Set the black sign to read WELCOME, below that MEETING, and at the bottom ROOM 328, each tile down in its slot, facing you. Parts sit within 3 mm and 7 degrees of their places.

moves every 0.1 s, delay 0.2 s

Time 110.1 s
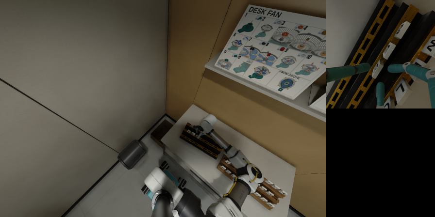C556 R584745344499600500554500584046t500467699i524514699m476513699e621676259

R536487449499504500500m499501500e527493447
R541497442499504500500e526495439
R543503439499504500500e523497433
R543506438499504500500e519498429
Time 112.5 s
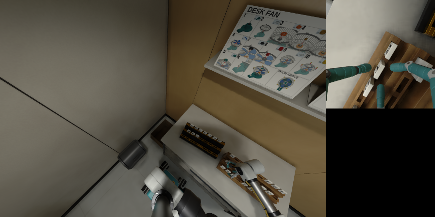C556 R636761271500600500567500574031t500479699i519511699m481511699e630672181

Rt500507498i490495497m509495497
Rt500517493i478487490m521487490
Rt500528487i468480482m532480482
Rt500530486i472479483m529480483
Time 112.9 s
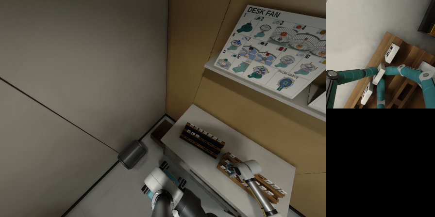C556 R636764271500600500567500574011t500488700i510507699m490507699e630673182

Ri470480482m530480482
R499497500
R499489500t500528488i470479482
R498478501
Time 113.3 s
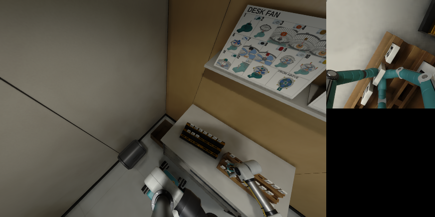C556 R636765271500600500567500574003t500490697i504506697m496506696e630673181

R496464504500499500500
R492455510
R483455524500498500500
R473461539e510496535
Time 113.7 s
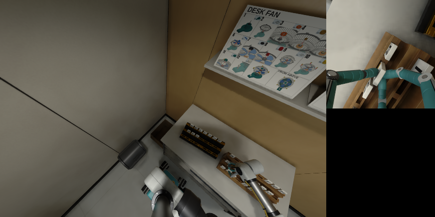C556 R636758272500600501567500574003t500490697i504506697m496506696e630671181

R464471553499497500500e512500552
R459478561499497500500
R456486564499496500500
R455491565500496500500
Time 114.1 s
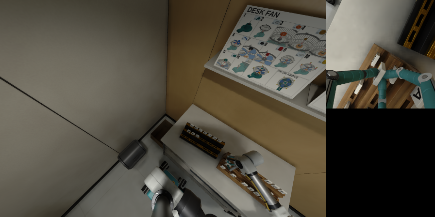C556 R626743287500600500565500576003t500490697i504506697m496506696e634670199

R455494565501496500500
R455496565501496500500
R455499565501496500500e486506570
R456503564500496500500e481505569
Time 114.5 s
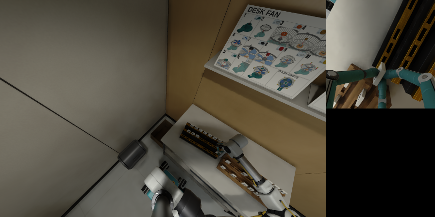C556 R613740307500600500561500579003t500490697i504506697m496506696e634672218

R460508558e479505561
R466513549501497499500
R477518533
R486519518
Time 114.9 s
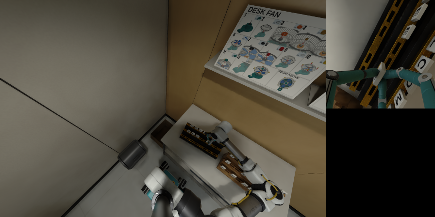C556 R598742330499600499558501582003t500490697i504506697m496506696e628674244

R494513506
hold
R499500500
hold
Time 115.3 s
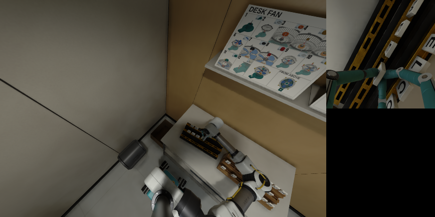C556 R593748338500600500556500583003t500490697i504506697m496506696e624678252

hold
R498500500
R497501500500500501500
R496502500499499502500
R496502500
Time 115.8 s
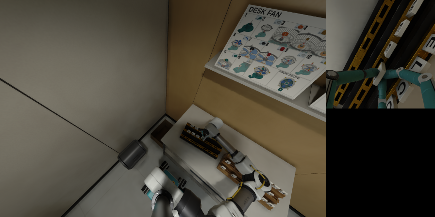C556 R593748339500600500556500583003t500490697i504506697m496506696e624678252

R497503500
R498504499
R498504499
R499504500
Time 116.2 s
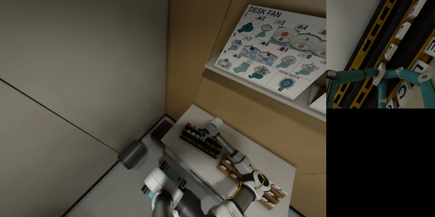C556 R592750339498600500555501583003t500490697i504506697m496506696e623679252

R499504500
R499505500
R498505500
R498505500
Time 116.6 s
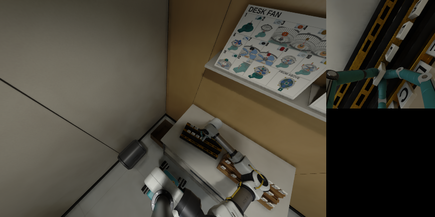C556 R592752338498600499556501583003t500490697i504506697m496506696e623680252

R498505500
R499505500
R499504500
hold
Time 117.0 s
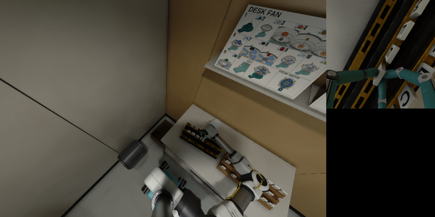C556 R591754339498600500556501583003t500490697i504506697m496506696e623681252

hold
R498499499t500521492i477484488m523484488
Rt500507498i492494497m508494497
Rt500499500i501500500m499500500
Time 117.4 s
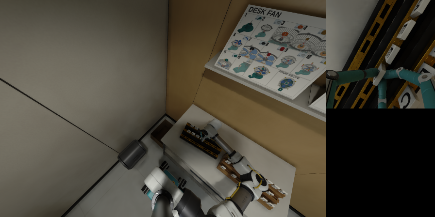C556 R592755339498600500556501583003t500490697i504506697m496506696e623681252

R499499500t500499500i501501500m499501500
R499499500t500499500i501501500m499501500
R499497500t500499500i502501500m498501500
R498487500t500494500i507503500m494502500
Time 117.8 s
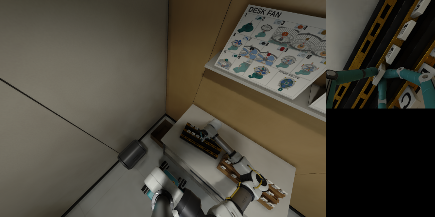C556 R591755338498600500555501583007t500488698i505507697m494507697e623681252

R499476499t500485500i515506501m486505501
R505468493t500482501i518507502m482507502
R513466485500501500500t500488501i514505502
R525470470500503499500i508503501m492504501e519482468
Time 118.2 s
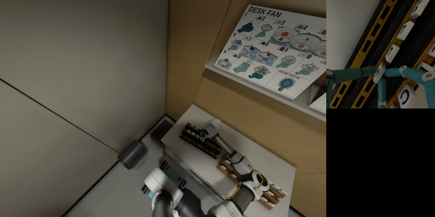C556 R591751338498600500555501583021t500481698i512510698m488510697e623680252

R537475458500504499500
R545481449500504499500m498501500
R548486445500504499500
R548490444500505499500
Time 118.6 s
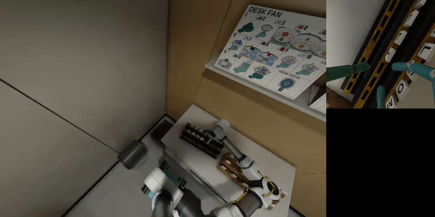C556 R600741329499600500558500582048t500469699i526516699m474516699e629674242

R548494444499505500500
R549498445499505500500e507489436
R548502447499504500500
R543509452500504500500
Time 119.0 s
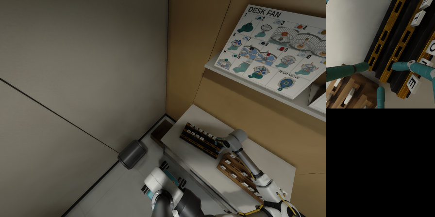C556 R617737310500600501562499578049t500469699i527516699m473516699e635671219

R535516460500503500500
R523520472499503499500
R512520485
R504513495
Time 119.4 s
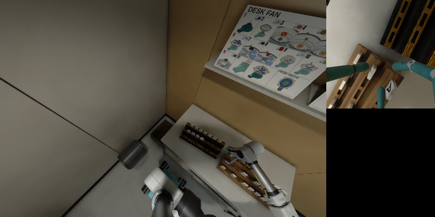C556 R635741291499600501566500575050t500469699i527516699m473516699e634669198

R500506499
hold
hold
hold
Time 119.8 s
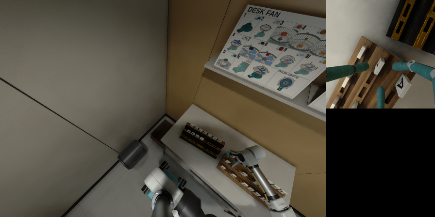C556 R637746288500600500567500574050t500469699i527516699m473516699e634670197

hold
hold
R498498500
hold
R498498501
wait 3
R497507499t500502500i498498500m501499500
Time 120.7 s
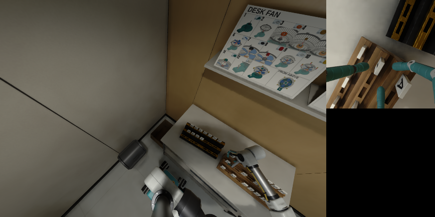C556 R637746288500600500567500574050t500469699i527516699m473516699e634670197

R497515499500499500500t500508500i493495500m506496500
R497521499t500511500i490494500m509494500
R498520500t500511500i490494500m509494500
R498515500t500511500i490494500m509494500
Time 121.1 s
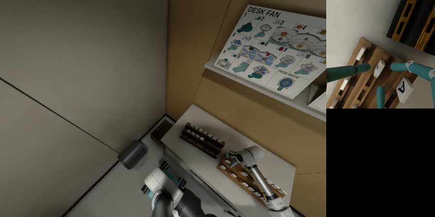C556 R637749288500600500567500574040t500474699i523513699m476514699e634671197

R498509500t500511500i491495500m509495500
Rt500504500i496498500m508495500
Ri496498500m503498500
Rt500501500i499499500m500499500
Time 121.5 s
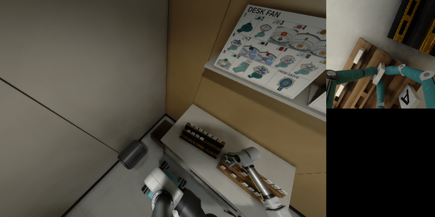C556 R636754288500600500567500575014t500487699i511507700m487507699e633674197

Rt500513496i485491494m513492495
Rt500524490i473484485m527484486
R499498500t500531485i464478478m536478479
R499490500t500529486i473479483m528480483
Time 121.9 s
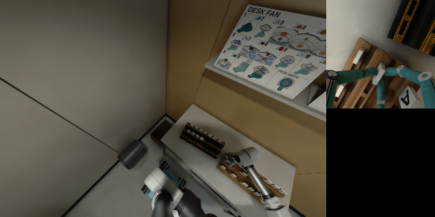C556 R636755288500600500567500575004t500489699i504506698m494506698e633674197

R499481500t500528488i474478484
R497470502t500528488i473477483m528478483
R494464505i473476482m529477482e503486502
R485465517500499500500e504488514
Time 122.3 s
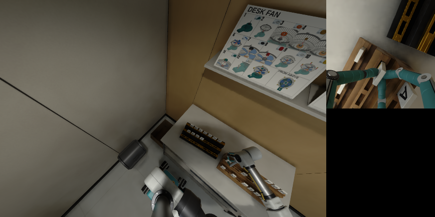C556 R636751288500600500567500575003t500490698i503506697m495506697e633673197

R475472529500497500500e504493527
R465482542500496500500t500529487i474475482m528477482
R459488551500496500500
R455494555500496500500
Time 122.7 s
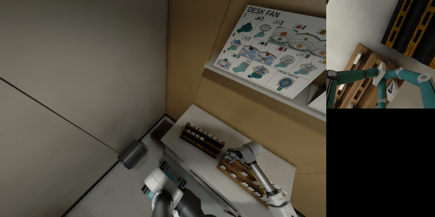C556 R631740295500600500565500576003t500490698i503506697m495506697e635669202

R454498556500495500500
R455503555500495500500i475474483m527476482e490506559
R456507553501495500500
R461513547501496500500
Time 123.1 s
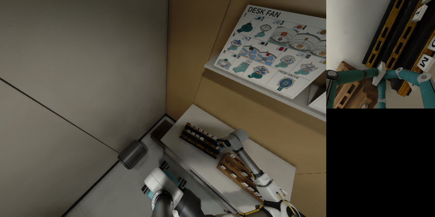C556 R615738315500600500561500579003t500490698i503506697m495505697e634672223

R468519537501497500500
R479521523
R489519512i476474484m526476483
R496512504
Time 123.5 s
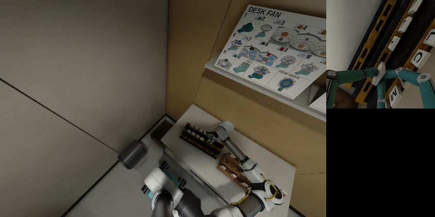C556 R602745331500600500557500582003t500490698i503505697m495505697e628676243

hold
R499501499500499500500i478474484
hold
hold
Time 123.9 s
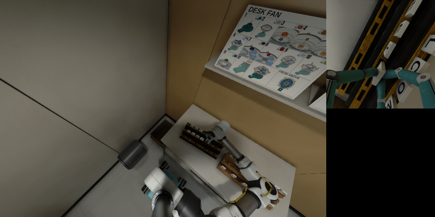C556 R602748332500600500557500582003t500489698i503505697m495505697e627678244

hold
R497501500500498499500t500531486i479474484m525476483
R496503500499495499500
R496504500499495499500
R497504501
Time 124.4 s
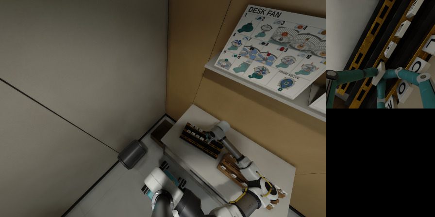C556 R602748332500600500556500583003t500489698i503505697m495504697e627678244

R498505500i480473485m524476484
R499505500
R499505500
R499505500
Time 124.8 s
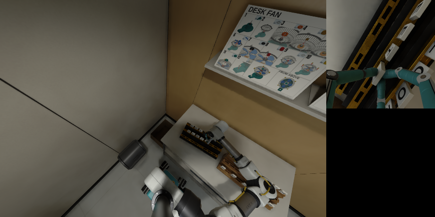C556 R601751332500600499552500586003t500489698i503504697m495504697e627679245

R498505500
R498505500i481473486m523476485
R498505500
R498505500
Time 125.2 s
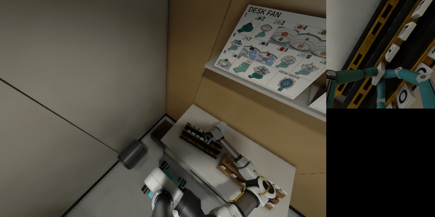C556 R601753332501600499552500585003t500489698i503504697m495504697e626680245

Ri482472486m522476485
R498501499
hold
hold
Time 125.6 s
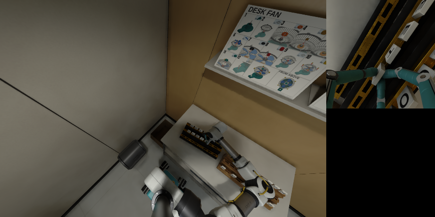C556 R601755333501600499552500585003t500489698i503504697m495504697e626681245

Rt500523491i486482491m517485491
R498498500t500507498i496494498m505495498
Rt500499500i501500500m499500500
R499498500t500498500i501500500m499500500
R499498500i502501500m499501500
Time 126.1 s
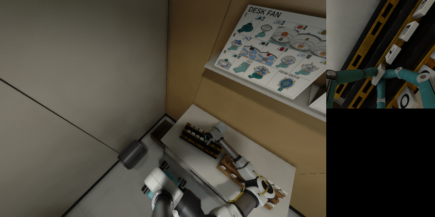C556 R601755332501600499552500585004t500488698i504505698m494504698e626681245

R499496500t500499500i502501500m498501500
R499488500t500494500i509504500m492504500
R499477499t500485500i518508501m485507501e504487499
R503465496t500482500i519509501m482509501e507481496
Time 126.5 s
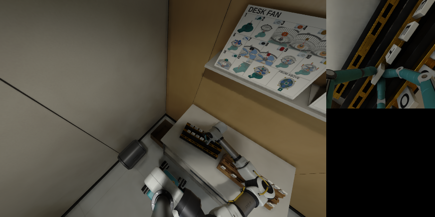C556 R601754332501600499552500585009t500485699i505506698m493506698e626681245

R508458490t500489500m487507501e510478489
R519459478500501500500t500497501i506503501
R529465467501502501500
R540476457500503501500
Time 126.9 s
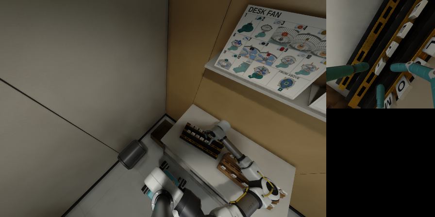C556 R602744331501600500552500585047t500467699i525515699m475514699e628675243

R545484452500504501500
R548492449500504500500
R548496448500504500500e508491441
R548500447499503500500e504492442
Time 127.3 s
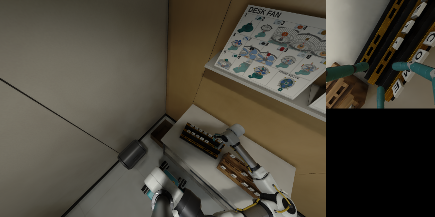C556 R615734317500600501555500584050t500468700i527516700m473516699e634670227

R548501448499503500500e501492445
R548502448499503500500e498494446
R548502448500504499500e496493449
R548502448500504499500e494492452
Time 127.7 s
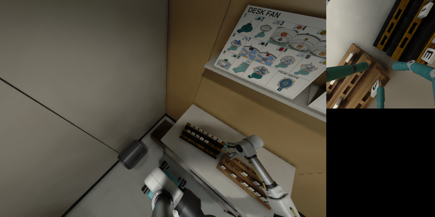C556 R633734299499600501558500581050t500468700i527516700m473516699e635668207

R548502448500503499500
R548503448499503500500
R548503448499503500500
R548506448499504500500
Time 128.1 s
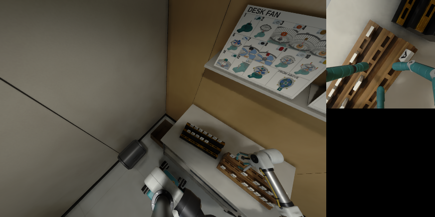C556 R651735280500600501562500579050t500468700i527516700m473516699e633664189

R547509450500504499500
R542513455500503499500
R534516462500502499500
R523518474
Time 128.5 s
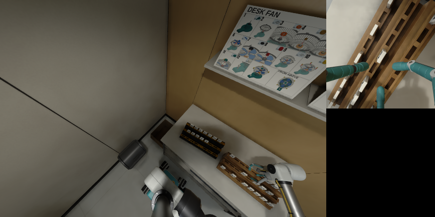C556 R668738261499600500565500576050t500468700i527516700m473516699e630663178

R513516486500501499500
R505511494
hold
hold
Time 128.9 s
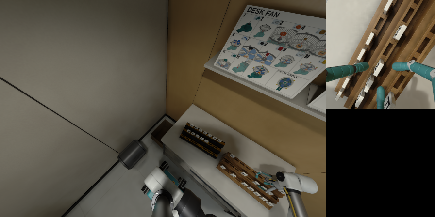C556 R679745251499600501567500575050t500468700i527516700m473516699e628663174

hold
R497506501t500503500i497498500m502499501
R496514502t500509500i493495500m506496501
R497520501t500512500i489493500m510494500
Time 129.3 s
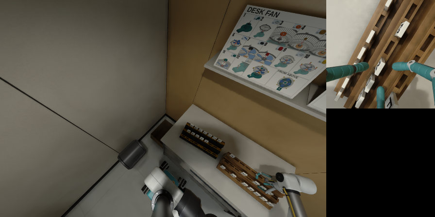C556 R679746250500600500567500574050t500468700i527516700m473516699e628664173

R498519501t500512500i489494500m511494500e502503505
R498514500t500512500i489494500m511494500
R498507500t500503500i498499500m502499500
R498502500t500509497i489493496m511494496
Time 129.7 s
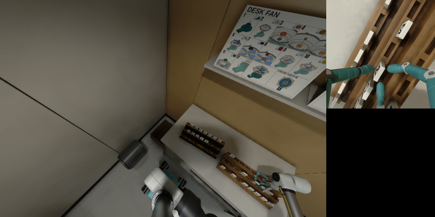C556 R679752250500600500567500574027t500480700i517510700m482510700e628665174

Rt500520492i475486489m524486489
Rt500531487i463478480m537479481
Rt500531486i469479482m529480483
Rt500530487i469479481m530480482
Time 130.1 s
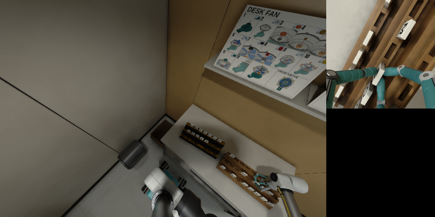C556 R679755250500600500567500574006t500488698i506505697m494506697e628665174

R498497500t500529487
R499490500
R498480500
R497465502
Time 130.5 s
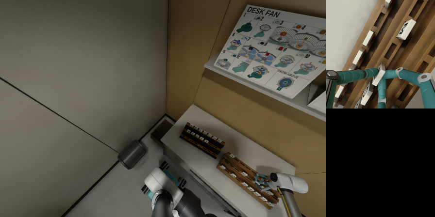C556 R679755250500600500567500574003t500490698i503506697m496506696e628665174

R494455506
R485452515500499500500
R475457526
R464465538499498500500
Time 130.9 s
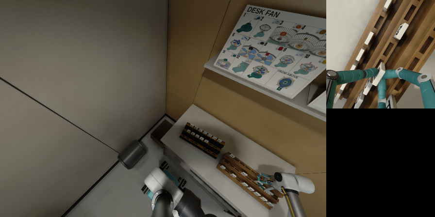C556 R678742252500600501567499574003t500490698i503506697m496506696e628662174

R457473547499498500500
R452482552500497501500e510501530
R450488553500497501500e510501534
R449492554500497500500
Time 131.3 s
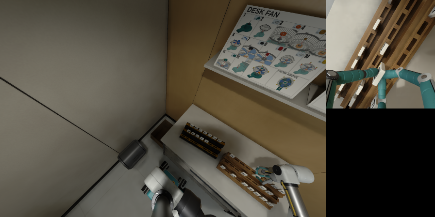C556 R667731263501600500565500576003t500490698i503506697m496506696e630662179

R449495554500497500500
R450495554500497500500
R450496554501497501500
R449497554e503506549
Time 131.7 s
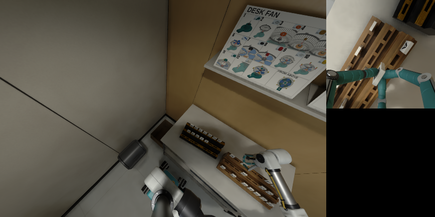C556 R650729283500600500563500578003t500490698i503506697m496506696e634663193

R449499553501497500500e501503551
R450502553500497500500
R451508552500497500500
R454517550
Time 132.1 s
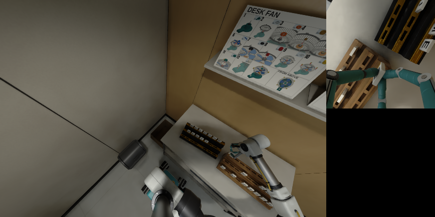C556 R633728302500600500560500580003t500490698i503506697m496506696e635665211

R458527544501498500500
R467536533501498500500
R478540522
R488536511
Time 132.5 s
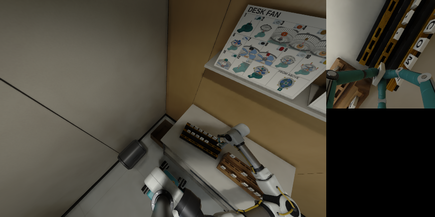C556 R617733320500600500557500582003t500490698i503506697m496506696e633669230

R494527504
R497515501
hold
hold
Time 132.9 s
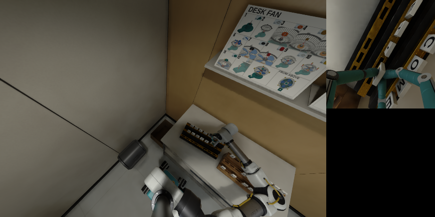C556 R611747326500600500556500583003t500490698i503506697m496506696e630676236

hold
hold
R498501500499499501500
R497503501498498502500
R497504501
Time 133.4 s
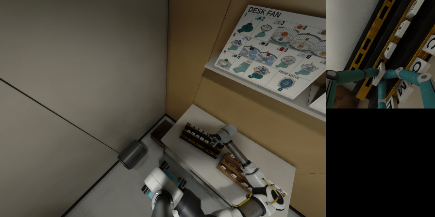C556 R611748326500600500556500583003t500490698i503506697m496506696e630677236

R497504501
R498505500500499500500
R498505500e500500500
R499505500
